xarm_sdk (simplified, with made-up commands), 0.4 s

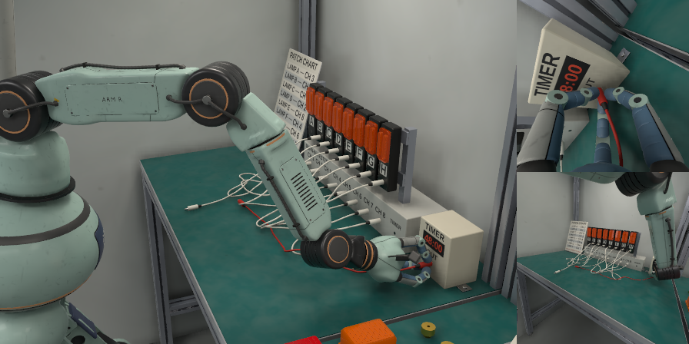R 681 -320 34, 92 3 -39, -39 -2 -92, 8, tips 0 -14 143, 7 7 146, -11 6 147. Base. Camera 23 -1136 681, 32 86 -40, 94 -35 -2
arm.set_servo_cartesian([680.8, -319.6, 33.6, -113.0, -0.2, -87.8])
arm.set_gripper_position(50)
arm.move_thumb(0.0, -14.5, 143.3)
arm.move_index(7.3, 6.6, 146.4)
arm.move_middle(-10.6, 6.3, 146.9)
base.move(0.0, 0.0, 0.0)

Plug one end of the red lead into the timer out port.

arm.set_servo_cartesian([679.6, -319.5, 33.3, -113.2, -0.2, -87.8])
arm.set_gripper_position(96)
arm.move_thumb(0.0, -17.9, 143.3)
arm.move_index(10.2, 8.6, 145.8)
arm.move_middle(-13.5, 8.3, 146.3)
base.move(0.2, 0.0, 0.0)
